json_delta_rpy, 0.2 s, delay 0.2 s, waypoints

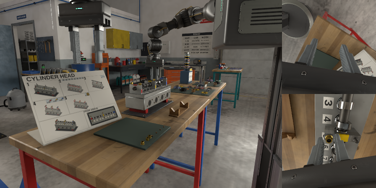R 449 -497 193, 0 0 -100, 100 5 0, 22. L 447 280 335, 0 1 -100, 100 5 0, 48. Base. Camera 196 679 343, 27 -94 -21, -96 -28 0

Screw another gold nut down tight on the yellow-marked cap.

{"right": {"position": {"x": 0.0, "y": -0.3, "z": 0.6}, "rotation": {"roll": 0.0, "pitch": 0.1, "yaw": -0.3}, "grip": 0.00}, "left": {"position": {"x": -0.1, "y": 0.5, "z": 0.0}}}
